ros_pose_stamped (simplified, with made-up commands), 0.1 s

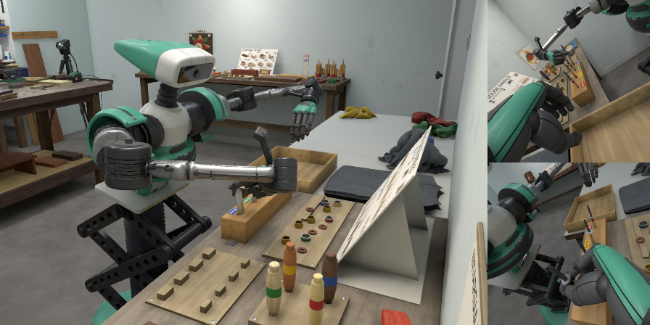R 436 -177 135, -88 -1 -48, 4 100 -9, 0, tips 15 40 124, 17 52 126, 7 44 70, -10 40 62, -21 39 57. L 427 291 150, 3 -34 -94, -8 94 -34, 34, tips 15 -22 125, 21 -71 125, 4 -71 126, -12 -72 122, -27 -74 109. Base. Camera 901 -1038 524, -43 84 -32, 89 45 0
right_pose: {position: {x: 0.4358, y: -0.1768, z: 0.1353}, orientation: {x: -0.037, y: -0.860, z: 0.028, w: 0.508}}
right_gripper: {position: 0.0000}
right_thumb: {thumb_x: 0.0152, thumb_y: 0.0397, thumb_z: 0.1241}
right_index: {index_x: 0.0169, index_y: 0.0518, index_z: 0.1257}
right_middle: {middle_x: 0.0066, middle_y: 0.0440, middle_z: 0.0699}
right_ring: {ring_x: -0.0097, ring_y: 0.0404, ring_z: 0.0623}
right_little: {little_x: -0.0210, little_y: 0.0394, little_z: 0.0566}
left_pose: {position: {x: 0.4274, y: 0.2908, z: 0.1495}, orientation: {x: -0.043, y: 0.984, z: -0.174, w: 0.006}}
left_gripper: {position: 0.0343}
left_thumb: {thumb_x: 0.0152, thumb_y: -0.0219, thumb_z: 0.1246}
left_index: {index_x: 0.0210, index_y: -0.0713, index_z: 0.1253}
left_middle: {middle_x: 0.0040, middle_y: -0.0712, middle_z: 0.1256}
left_ring: {ring_x: -0.0124, ring_y: -0.0722, ring_z: 0.1216}
left_little: {little_x: -0.0274, little_y: -0.0743, little_z: 0.1092}
base: {forward: 0.0000, left: 0.0000, turn_left: 0.000}

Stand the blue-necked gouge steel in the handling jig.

right_pose: {position: {x: 0.4354, y: -0.1775, z: 0.1449}, orientation: {x: -0.037, y: -0.860, z: 0.028, w: 0.508}}
right_thumb: {thumb_x: 0.0151, thumb_y: 0.0416, thumb_z: 0.1239}
right_index: {index_x: 0.0166, index_y: 0.0500, index_z: 0.1251}
right_middle: {middle_x: 0.0066, middle_y: 0.0440, middle_z: 0.0698}
right_ring: {ring_x: -0.0099, ring_y: 0.0406, ring_z: 0.0628}
right_little: {little_x: -0.0206, little_y: 0.0394, little_z: 0.0566}
left_pose: {position: {x: 0.4274, y: 0.2909, z: 0.1498}, orientation: {x: -0.043, y: 0.984, z: -0.174, w: 0.006}}
left_gripper: {position: 0.0342}
left_thumb: {thumb_x: 0.0148, thumb_y: -0.0224, thumb_z: 0.1250}
left_index: {index_x: 0.0210, index_y: -0.0717, index_z: 0.1254}
left_middle: {middle_x: 0.0041, middle_y: -0.0714, middle_z: 0.1256}
left_little: {little_x: -0.0274, little_y: -0.0745, little_z: 0.1093}
